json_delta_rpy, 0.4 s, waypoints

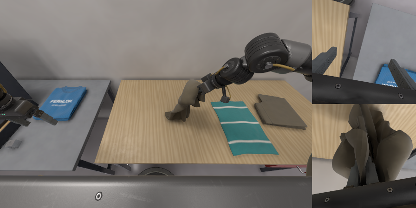R 522 -218 1102, 41 29 -87, -58 82 0, 9. L 330 484 1111, 3 -4 -100, -2 100 -4, 110. Base. Head 0 52. Camera 126 0 1498, 62 0 -79, 0 -100 0

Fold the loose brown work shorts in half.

{"right": {"position": {"x": -0.3, "y": 0.4, "z": 0.9}, "rotation": {"roll": 0.1, "pitch": -0.1, "yaw": -0.1}, "grip": 0.04}, "left": {"position": {"x": 14.9, "y": 5.6, "z": -33.6}, "rotation": {"roll": -7.8, "pitch": -3.1, "yaw": 2.4}}}
